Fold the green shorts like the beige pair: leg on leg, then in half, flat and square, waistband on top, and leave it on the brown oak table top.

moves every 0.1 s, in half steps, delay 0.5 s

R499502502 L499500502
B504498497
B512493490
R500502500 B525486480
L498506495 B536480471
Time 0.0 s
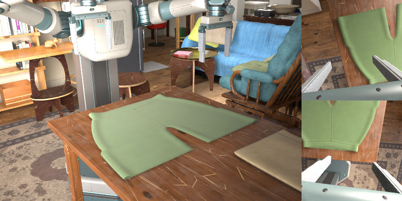C521 R440567567500600500416500445128e357513554 L562581578500600500416500445128e577530661

B544475465
B547473462
B546473462
B541476466
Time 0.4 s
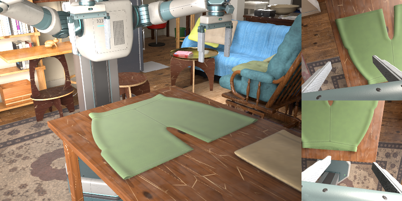C521 R437566562500600500415500448128e353513551 L559581570500600499415499448128e576530651

B534481472
B523487481
B511494490
hold
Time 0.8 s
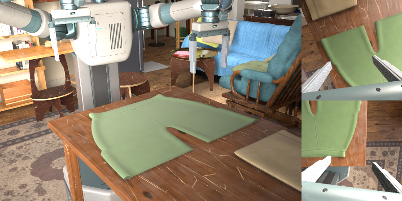C521 R423567539500600501410500457128e339513538 L546582534500600501410500457128e571530614

hold
hold
hold
hold
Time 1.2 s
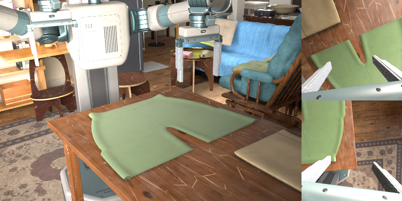C521 R414567527500600501407501462128e330513531 L536582515500600501407501462128e567530594

hold
hold
hold
hold
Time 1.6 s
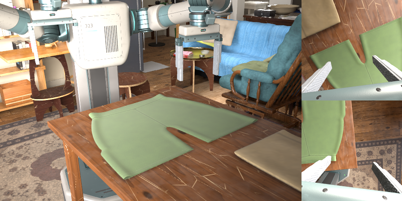C521 R415567529500600500407500462128e331513532 L537581516500600500407500462128e567530595

hold
hold
E507503
E528513
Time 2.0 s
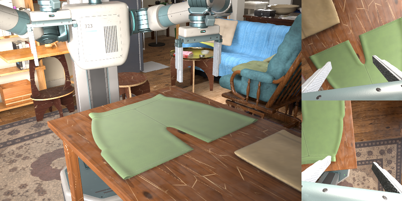C521 R415567528500600500407500462128e331513532 L537581516500600500407500462128e567530594

E555525
E574534
E572533
E550523
hold
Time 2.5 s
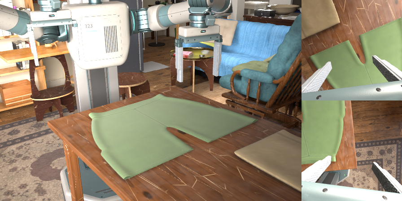C521 R415567528500600500407500462128e331513531 L537581516500600500407500462128e567530594

hold
hold
hold
hold
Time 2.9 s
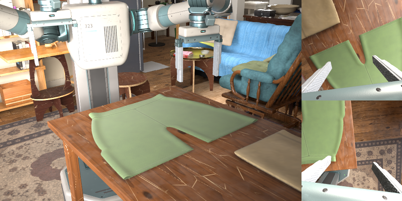C521 R415567528500600500407500462128e331513531 L537581516500600500407500462128e567530594

hold
R503502506 L502502504
R510502510500498500497 L506502506500498500497
R521504519 L513504510
R532506525499496502494 L521506515500496500496
R545510538501494503500 L530508520499494502500
R556512547501492503495 L537512524499492502494
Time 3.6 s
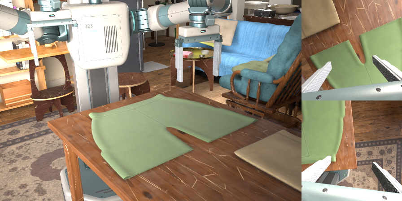C521 R415567528500600500407500462128e331513531 L537581516500600500407500462128e567530594

R571516557501492503500e579472479 L546514529499492502500
R581520568501490503494e595468479 L553518533499490502493
R591526578502488504500e613466480 L558522536499488502500
R599530585502488504494e627470481 L563526539499488502494
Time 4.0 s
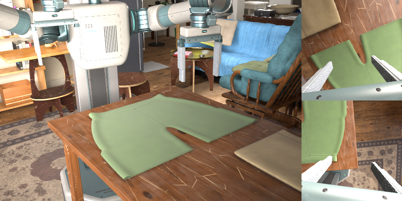C521 R418568531500600500408500461122e335512530 L539582517500600500408500461121e569530596

R601534589502488504500e636474484 L565530540499486502500
R603538590502488504495e641480487 L563532539499486502493
R599540592503486502500e645488494 L561534538499486502500
R597542591503486502494e645492501 L560536537499486502493
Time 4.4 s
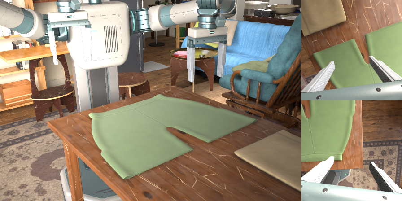C521 R429570540498600500410498456111e350507526 L546584521499600500410499456108e574532603

R596544590503486502500e646496508 L560538537499486502500
R596544590501486503494 L555538537499486502493
R593546591502488501500 L555540537499486502500
R592548593502490501494 L553540536499486502493
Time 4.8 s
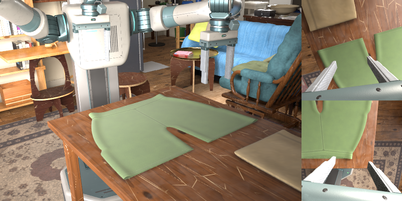C521 R446575554495600501413496450100e373503524 L557589527498600499414498450095e580536611

R589550593502494501500e637512535 L552542535499486502500
R588552595500496500494e633510545 L548542533499488502495
R588556600501498498500e631514553 L548544533497488501500
R584558602501500498494e627522556 L546544532498490499495
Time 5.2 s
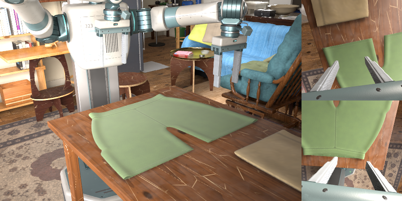C521 R462582568492600502418495443088e398503526 L567595533497600498418496443081e585539618

R582564601501500498500e623528560 L546548532
R581568596501500498494 L544550532500498500496
R578574589 L542556531
R575576583501500498495 L540558530500500500497
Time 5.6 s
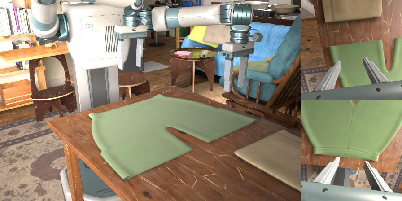C521 R477590583491600502420494440076e421505533 L576602538496600497423495437069e589543626

R568580570 L538558527
R557578556 L533554524
R538558538e549556524 L520538517
R518532520e524564495
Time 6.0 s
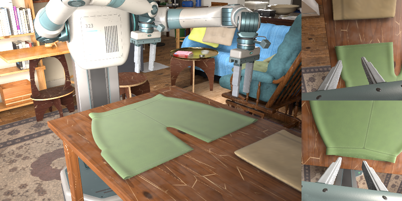C521 R491600599491600502420494440064e441511543 L583610543496600497425494434060e591548632

Re505572475 L501506503
Re499580469
Re499580474
Re502584480
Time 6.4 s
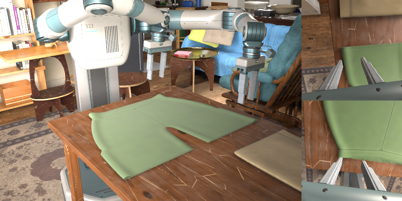C521 R503613611491600502420494440059e454520551 L590619548495600497425494434057e592551635

Re504586486
R501510505498500499496e505582491 L501504503500500500497
R512530512 L506516506
R521550519498500499496 L512526512
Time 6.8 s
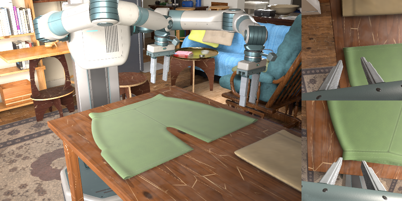C521 R504615612491600503420495440059e455532548 L591620548496600497425494434057e592552636

R525556521 L515530514
R521550519 L514528513
R513536514 L508520507
R507522508 L502512504
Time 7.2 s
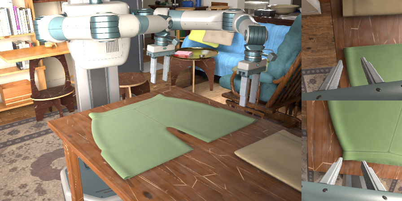C521 R504616612491600503420495440055e456546546 L591621548496600497425494434054e592552636

R502512504
hold
hold
hold
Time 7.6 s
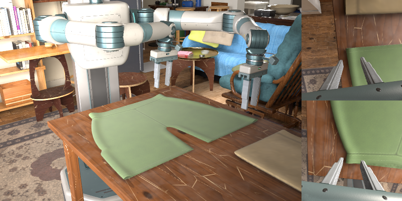C521 R508624615491600502420494440053e460551550 L594625550495600497425494434054e593554637

hold
hold
L496500502
R496502502 L495500501
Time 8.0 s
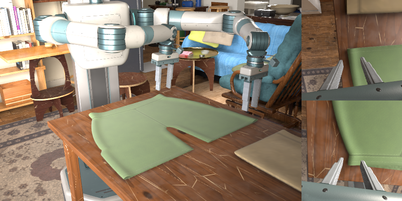C521 R509626616492600502420494440053e460552550 L594626550495600497425494434054e593554638

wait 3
R497504501 L497502501
R497506501 L497504501
R497512501 L497510501
R497518501 L499518502
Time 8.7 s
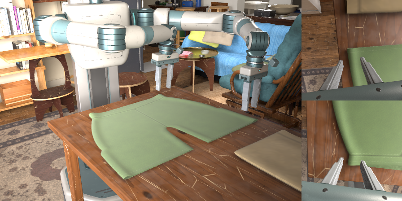C521 R509626616492600502420495440053e460552550 L594626550496600497425494434054e593554638

R497526501 L499526502
R496532502 L499532502
R496536502 L498534499
R496538502 L498536499
R497534501 L498532499
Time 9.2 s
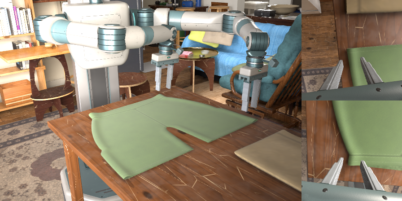C521 R509627616492600502420495440053e460553550 L594627550495600497425494434054e593555637

R497530501 L499528502
R497520501 L499518502
R497514501 L499512502
hold
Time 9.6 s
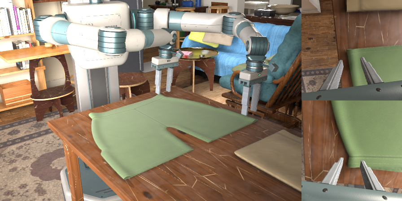C521 R509632616492600502420494440053e460556550 L594632550495600497425494434054e593557637

L497504501
hold
hold
hold
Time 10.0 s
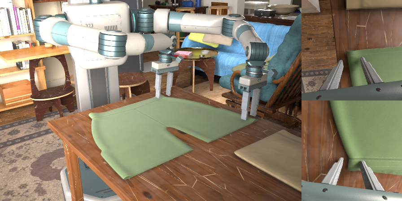C521 R509637616492600502420494440053e461558551 L594636550495600497425494434054e593558637

R496502500500500500494 L496500500500500500493
R494504499500500500488 L495500497500500500488
R493504496
R493504496500500500495 L495502497500500500494
L492502498
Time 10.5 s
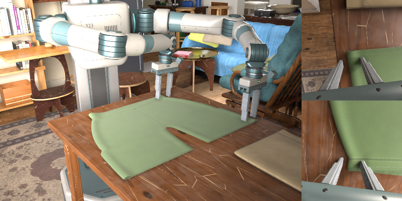C521 R509637616492600502420494440053e461558551 L594637550496600497425494434054e593559637

R492504498500500500495 L492502498500500500495
R492504498 L493500496
R492504498501500498494 L493502496500500500495e498492492
R492504498 L493502496
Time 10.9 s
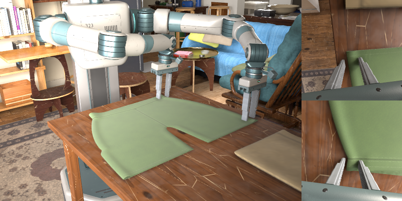C521 R508637616491600502420494440036e460558550 L593637550495600497425494434036e592559636

R492506498501500498495 L493502496501500498494
R492506498 L493502496
R492506498502500501495 L493502496500500500495
R491506495 L493502496
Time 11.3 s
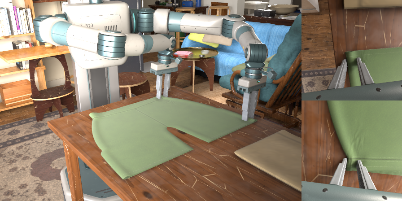C521 R507637615491600502420494440025e460558550 L593637549495600497425494434026e592559635

R492506498502500501495 L495504497500500500495
R490506497 L493502496
R492506498500500500497 L493504496501500498497
R492506498 L493504496
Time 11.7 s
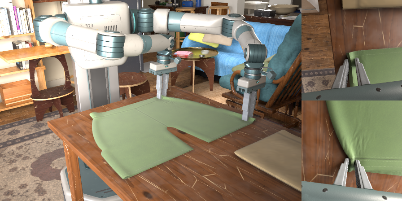C521 R507637615492600502420495440016e459558549 L592637548496600497425495434015e592558634

R492506498500500500495 L493504496498500499495
R490506497
R490506497 L492504498
L494504499500500500500
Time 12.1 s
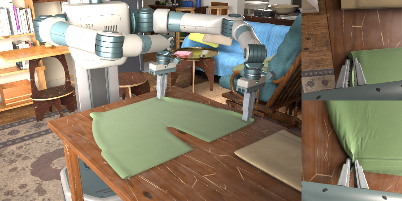C521 R506637614492600502420495440007e458558548 L591637548495600497425495434005e592558634

hold
hold
hold
hold
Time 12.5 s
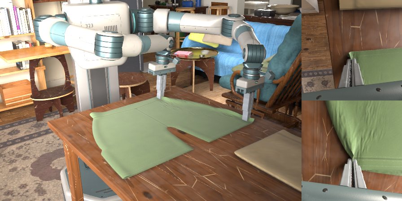C521 R505637614492600502420495440004e457558547 L590637547496600496425494434002e592558634

R496504500 L497500501
R496502500 L498496499
R494498499 L497488498
R494492499 L495480497
R492486498501500498500 L491468495
R490480497 L487460495
R487474495 L483452490501502498500
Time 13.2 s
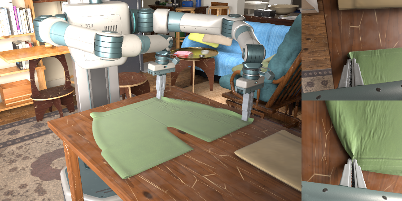C521 R505637613492600502420495440004e457558547 L590637547496600497425494434002e592558633

R485468494501500498500 L478446487
R483464490502498497500 L472438481
R479462488 L466434478500502500500
R477460484502500497500 L461428472500502500500
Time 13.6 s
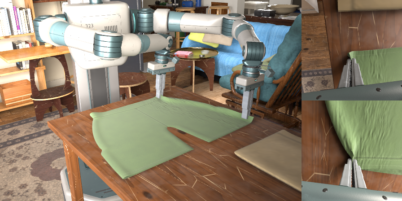C521 R504635613492600503420495440004e456557546 L589633546496600497425494434002e592556633

R472456484 L457424470
R472456481502500497500 L454424468501502498500
R470456480502500497500 L452426467
R470460480502500497500 L450428466501502498500e478456457
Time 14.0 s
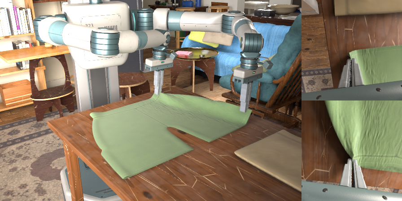C521 R502629611494600503420497440004e454554543 L585623543496600497424495435002e591553630

R469462482502500497500 L448430465500502500500
R470462480502500497500 L448432465500504500500
R468462479502500497500 L447436464
R466464478504500498500 L447438464
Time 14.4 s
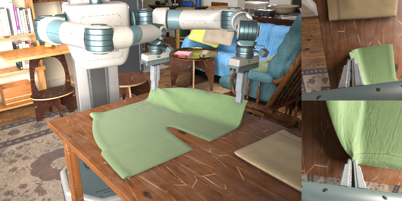C521 R498622608496600504420499440004e449549539 L579611538497600497423496436002e589548625

R465466480504500498500 L446438462501502498500
R465466477502500497500 L442440460
R465466477502500497500 L441440459
R463466476502500497500 L439442458498502499500
